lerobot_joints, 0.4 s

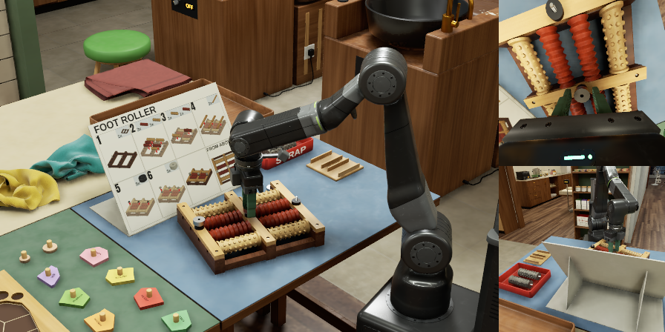R joints -24 24 89 0 67 155, 492 120 80, 0 0 -100, -75 66 0, 40. Torso joints 299. Base. Camera -529 1541 1168, 51 -71 -48, -81 -58 -1
{"j1.pos": -23.8, "j2.pos": 24.4, "j3.pos": 88.8, "j4.pos": 0.1, "j5.pos": 66.8, "j6.pos": 155.0, "grip.pos": 36, "t1.pos": 299.4, "forward.pos": 0.0, "left.pos": 0.0, "turn_left.pos": 0.0}

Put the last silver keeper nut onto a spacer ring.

{"j1.pos": -22.2, "j2.pos": 22.8, "j3.pos": 86.3, "j4.pos": 0.2, "j5.pos": 70.8, "j6.pos": 146.6, "grip.pos": 36, "t1.pos": 299.3, "forward.pos": 0.1, "left.pos": 0.0, "turn_left.pos": 0.0}
